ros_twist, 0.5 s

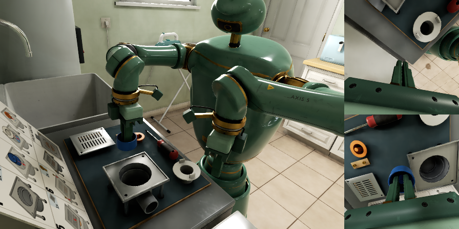R 532 19 129, 0 -1 -100, 6 100 -1, 11. L 409 255 136, 1 1 -100, -90 -43 -1, 3. Base. Camera 754 494 499, -55 -68 -48, -81 59 8

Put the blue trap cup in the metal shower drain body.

right_twist: {linear: {x: 0.032, y: 0.140, z: -0.006}, angular: {x: 0.02, y: -0.02, z: -1.65}}
right_gripper: {position: 0.007}
left_twist: {linear: {x: 0.000, y: 0.000, z: 0.000}, angular: {x: 0.00, y: 0.00, z: 0.00}}
left_gripper: {position: 0.006}
cmd_vel: {linear: {x: 0.000, y: 0.000}, angular: {z: 0.000}}
